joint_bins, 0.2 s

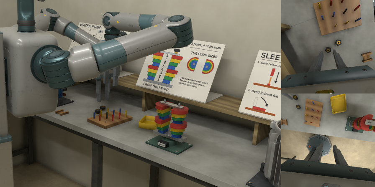R joints 108 24 -86 128 -69 89 -90, 397 -50 265, -2 -1 -100, 25 -97 1, 43. L joints 106 47 -125 108 94 -65 152, 574 294 64, 0 0 -100, -100 -8 0, 43. Torso joints 679. Base. Camera -483 -1405 707, 58 76 -29, 80 -60 5

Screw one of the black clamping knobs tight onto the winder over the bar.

127 125 130 131 126 127 125 86 128 128 128 128 128 128 128 85 128 128 128 128
